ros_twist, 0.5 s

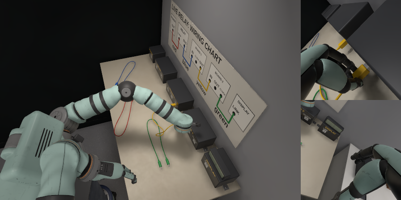R 403 -40 338, 0 0 -100, 100 0 0, 81, tips 13 -10 103, 18 89 104, 3 90 105. L 654 358 41, 9 10 -99, 21 -97 -8, 8, tips 13 -26 105, 17 -50 105, 3 -44 106. Base. Camera 510 -229 926, -1 65 -76, 100 1 -1

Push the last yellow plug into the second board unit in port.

right_twist: {linear: {x: -0.001, y: 0.000, z: 0.000}, angular: {x: 0.00, y: 0.00, z: 0.00}}
right_gripper: {position: 0.081}
right_thumb: {thumb_x: 0.000, thumb_y: 0.000, thumb_z: 0.000}
right_index: {index_x: 0.000, index_y: 0.000, index_z: 0.000}
right_middle: {middle_x: 0.000, middle_y: 0.000, middle_z: 0.000}
left_twist: {linear: {x: 0.014, y: 0.004, z: 0.001}, angular: {x: 0.00, y: 0.00, z: 0.00}}
left_gripper: {position: 0.000}
left_thumb: {thumb_x: 0.008, thumb_y: -0.039, thumb_z: -0.028}
left_index: {index_x: -0.001, index_y: 0.027, index_z: -0.016}
left_middle: {middle_x: 0.002, middle_y: 0.015, middle_z: -0.011}
cmd_vel: {linear: {x: 0.000, y: 0.000}, angular: {z: 0.000}}
